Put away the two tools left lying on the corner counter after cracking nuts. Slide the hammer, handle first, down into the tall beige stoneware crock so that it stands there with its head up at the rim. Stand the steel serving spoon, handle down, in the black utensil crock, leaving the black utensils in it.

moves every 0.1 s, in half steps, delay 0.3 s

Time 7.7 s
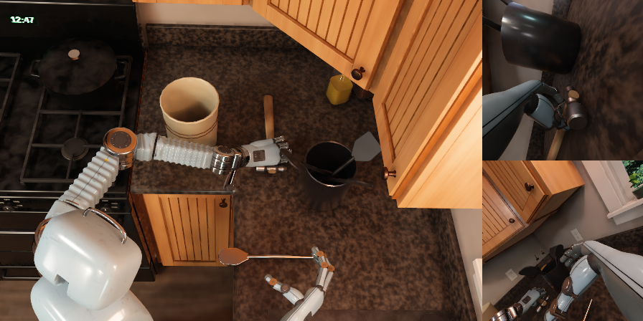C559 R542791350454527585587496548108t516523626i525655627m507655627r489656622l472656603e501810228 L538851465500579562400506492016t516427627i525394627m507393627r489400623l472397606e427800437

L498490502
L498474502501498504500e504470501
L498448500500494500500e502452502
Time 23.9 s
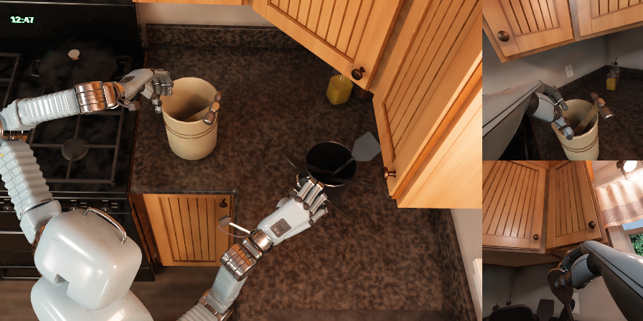C559 R548772394531543585570429510000t517579626i523595627m507595627r489592622l472595606e492853339 L457772459540591487469500405045t516442627i525380627m506380628r489380622l472376606e359768429

R500494498 L500496498
R498482498e494484503 L499484496e502492502
R500466498e486466503 L500468498e503480504
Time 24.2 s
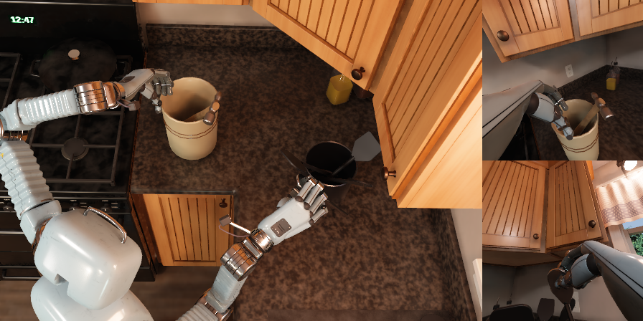C559 R548772395531543585570429510000t517579626i523595627m507595627r489592622l472595606e492853339 L457772459540591487469500405045t516442627i525380627m506380628r489380622l472376606e359768429

R499454496e486454503 L498454498e505468503
R497448496e491448506 L497446496e511466506
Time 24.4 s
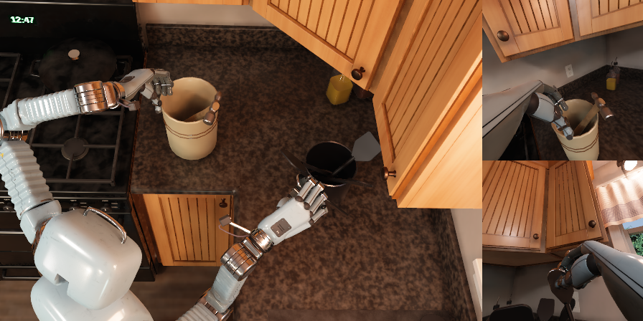C559 R548772395531543585570429510000t516578626i523595627m506594626r489592622l472595606e492852339 L457772459540591487469500405045t516442627i525380627m506380628r489380622l472376606e360768429

R500450500500500500500e492450503 L500450498e509466504
R500456502e490454500 L502458500e505466503
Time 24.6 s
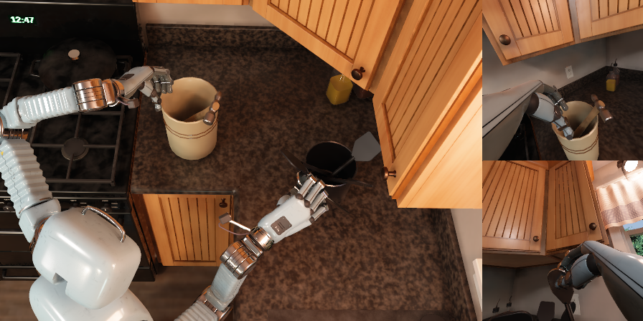C559 R548769395531543585570429510000t516578626i523595627m506594626r489592622l472595606e491849340 L457770459540591487469500405045t516442627i525380627m506380628r489380622l472376606e360766430

R500458500e489456498 L502458500e504464501
R500458498e489456498 L500456500e502464500
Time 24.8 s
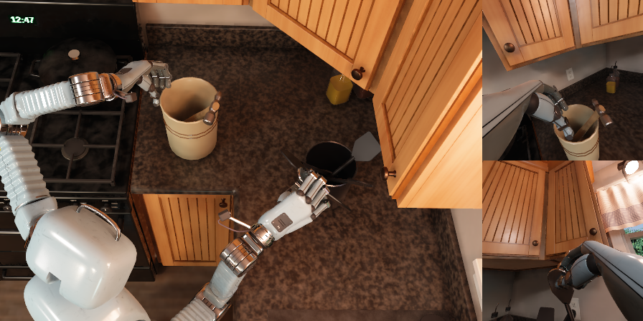C559 R548762394531543585570429510000t516578626i523595627m506594626r489592622l472595606e490843340 L456762459540591487469500405045t516442627i525380627m506380628r489380622l472376606e361762430

R502460500e489456498 L500458500e502462500
R502464500e487460496 L502464500e500464500
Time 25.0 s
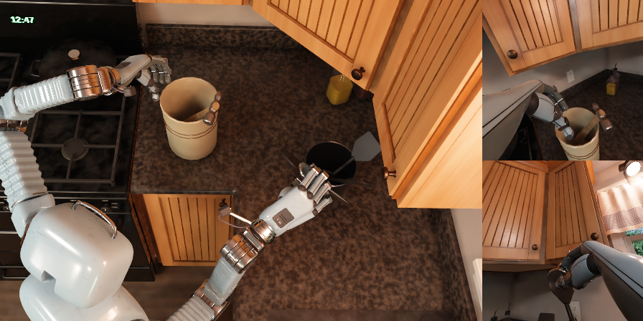C559 R548757395531543585570429510000t516578626i523595627m506594626r489592622l472595606e490837341 L456758459540591487469500405045t516442627i525380627m506380628r489380622l472376606e362758431

R500474500e484468493 L502474502e495468497
R500488500e487484496
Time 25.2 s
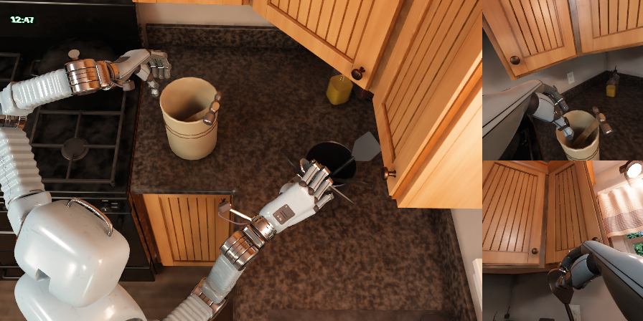C559 R548754395531543585570429510000t516578626i523595627m506594626r489592622l472595606e488832340 L456754459540591487469500405045t516442627i525380627m506380628r489380622l472376606e362753431

hold
R502500500
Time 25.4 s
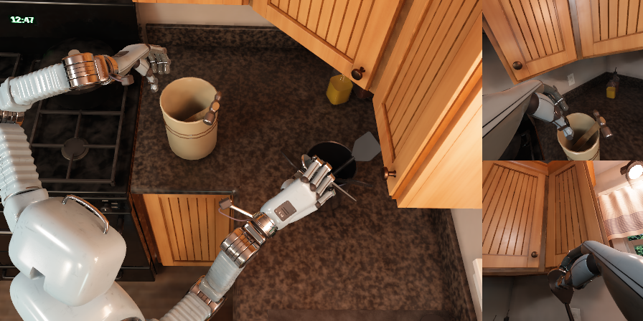C559 R548748395531543585570429510000t516578626i523595627m506594626r489592622l472595606e487828340 L457749459540591487469500405045t516442627i525380627m506380628r489380622l472376606e363749431

hold
R500498498
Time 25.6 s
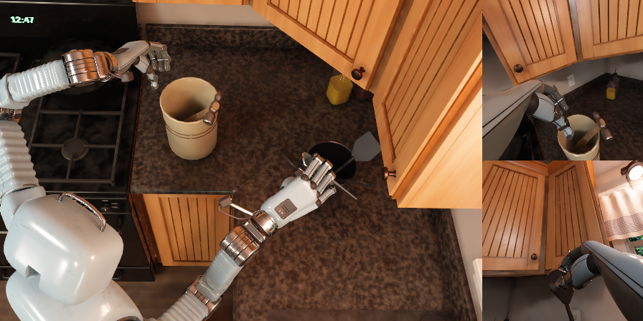C559 R548747395531543585570429510000t516578626i523595627m506594626r489592622l472595606e485826339 L457747459540591487469500405045t516442627i525380627m506380628r489380622l472376606e362747430

R500498500500500502500t499515494
R506502513501500508500e503494504
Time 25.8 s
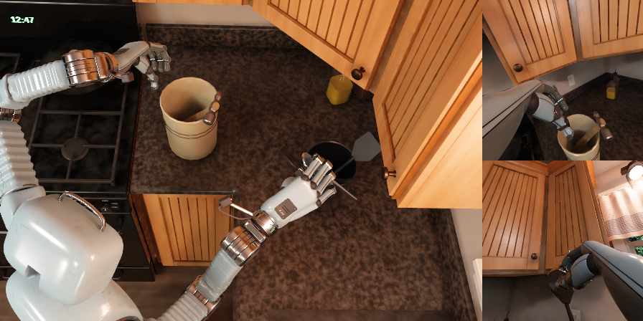C559 R548747395531543585570429510000t516578626i523595627m506594626r489592622l472595606e485826339 L457748459540591487469500405045t516442627i525380627m506380628r489380622l472376606e362747430

R515508528504502513500e509492504
R519510539508502521500e515488505
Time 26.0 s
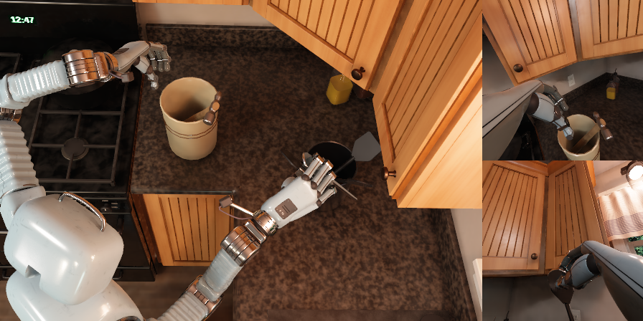C559 R548747395531543585570429510000t516578626i523595627m506594626r489592622l472595606e486826339 L457747459540591487469500405045t516442627i525380627m506380628r489380622l472376606e362747430

R523510547511502524500e520482511
R526508552511504528500e521474516
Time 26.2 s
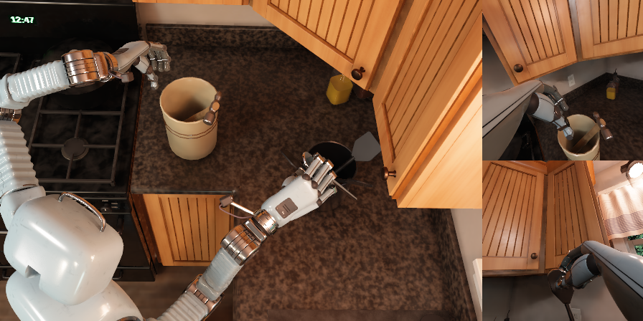C559 R549747395530543585571430510000t516578626i523595627m506594626r489592622l472595606e486825340 L457747459540591487469500405045t516442627i525380627m506380628r489380622l472376606e362747430

R526512554510504531500e524470518
R529522546508504531500e528476507
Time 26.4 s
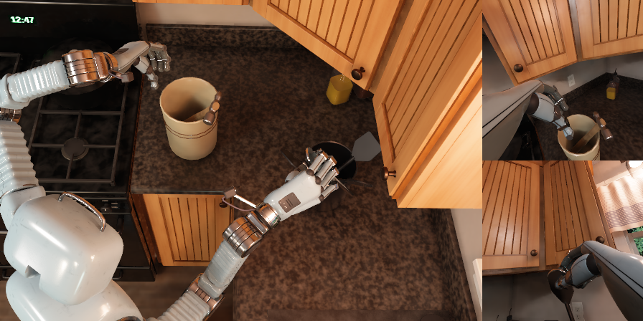C559 R551749399528543586575435508000t515578626i523595627m506594626r489592622l472595606e487824341 L457747459540591487469500405045t516442627i525380627m506380628r489380622l472376606e362747430

R533538537505504530500e531486494
R539556523502504524500e538498473
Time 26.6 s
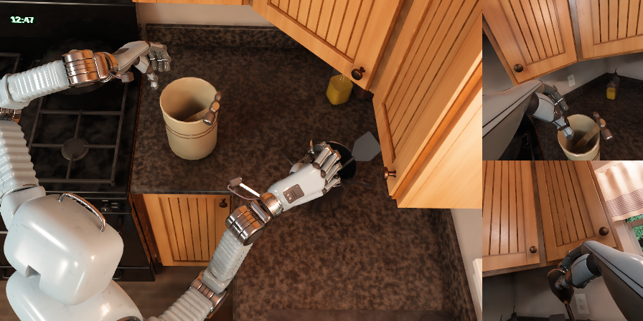C559 R554750406523542588584445504000t515578626i523595627m506594626r489592622l472595606e490821342 L457747459540591487469500405045t516442627i525380627m506380628r489380622l472376606e362747430

R539570515502504520500e543508456
R534578510501502516500e539514448
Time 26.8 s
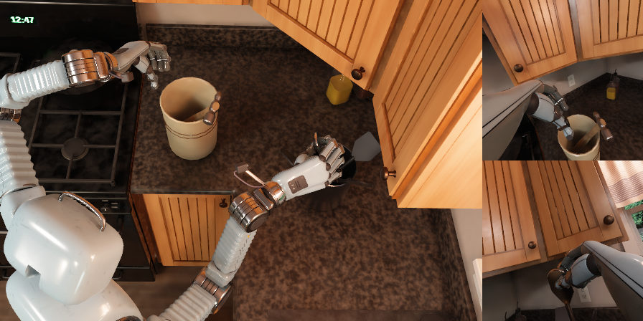C559 R557752412519542589590456501000t515578626i523595627m506595626r489592622l472595606e493818343 L457747459540591487469500405045t516442627i525380627m506380628r489380622l472376606e362747430

R530578507500502512500e531516448
R521572504499500508500e527516448
